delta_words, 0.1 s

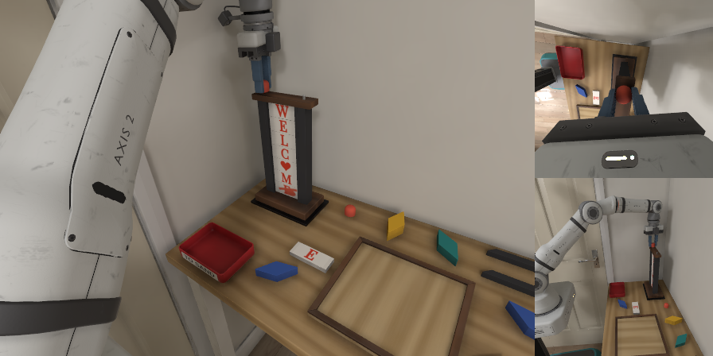R -27 196 716, 0 100 0, 45 0 89, 27. Base. Camera 526, -5 54 84, 100 8 0

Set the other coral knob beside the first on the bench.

R near 1 ccw 11 close 27 B500500500
